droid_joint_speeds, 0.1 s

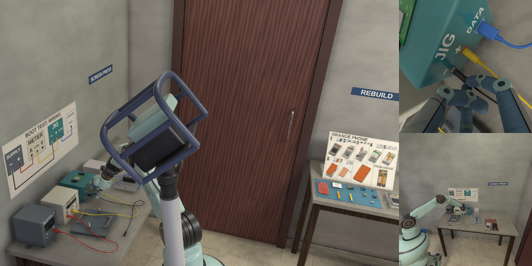R joints 44 57 69 50 36 97, 556 -442 848, 52 1 -86, -86 -3 -52, 13, tips 0 25 108, 8 6 141, -7 6 141. Torso joints 278. Base. Camera -250 988 2006, 17 -88 -43, -97 -22 8

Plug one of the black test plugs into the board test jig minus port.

[0.01, 0.04, -0.01, 0.29, -0.01, -0.25, 1.00, 0.000, 0.001, -0.011, 0.000, 0.000, 0.000, 0.000, 0.000, 0.000, 0.000, 0.000, 0.000, 0.00]
